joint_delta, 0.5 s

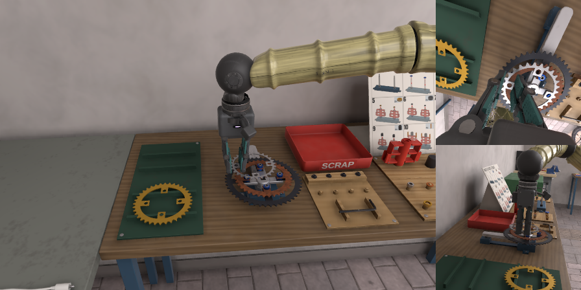R joints 126 21 67 97 123 79 -104, 706 39 107, 0 0 -100, -19 -98 0, 22. Torso joints 432. Camera 119 229 558, 81 -20 -55, -25 -97 -2

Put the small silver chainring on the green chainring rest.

R439352509261512539430478
